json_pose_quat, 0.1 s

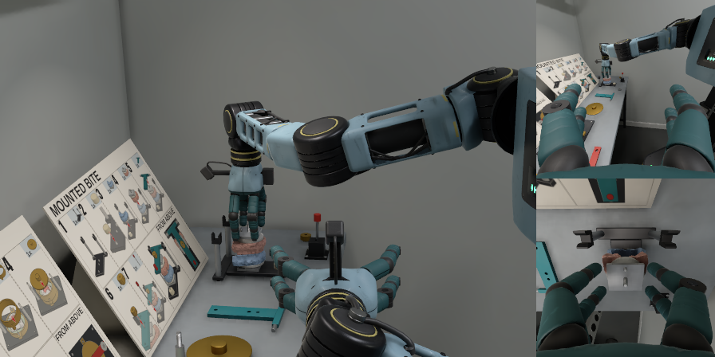R 377 -635 97, 0 0 -100, -44 -90 0, 59, tips 19 -39 131, 19 36 131, -19 36 131, -19 -36 131. L 450 42 298, -34 -94 -7, -94 34 0, 112, tips 19 66 131, 19 -66 131, -19 -66 131, -19 66 131. Base. Camera 754 843 679, -26 -92 -30, -96 28 -3
{"right": {"position": [0.377, -0.635, 0.097], "rotation": [0.000, 0.975, -0.224, 0.001], "gripper": 0.059, "thumb": [0.019, -0.039, 0.131], "index": [0.019, 0.036, 0.131], "middle": [-0.019, 0.036, 0.131], "ring": [-0.019, -0.036, 0.131]}, "left": {"position": [0.450, 0.042, 0.298], "rotation": [0.560, 0.420, -0.599, 0.390], "gripper": 0.112, "thumb": [0.019, 0.066, 0.131], "index": [0.019, -0.066, 0.131], "middle": [-0.019, -0.066, 0.131], "ring": [-0.019, 0.066, 0.131]}, "base": [0.000, 0.000, 0.000]}

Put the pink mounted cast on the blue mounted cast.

{"right": {"gripper": 0.066, "thumb": [0.019, -0.040, 0.131], "index": [0.019, 0.041, 0.131], "middle": [-0.019, 0.042, 0.131], "ring": [-0.019, -0.041, 0.131]}, "left": {"position": [0.450, 0.041, 0.298], "rotation": [0.559, 0.420, -0.599, 0.389]}}
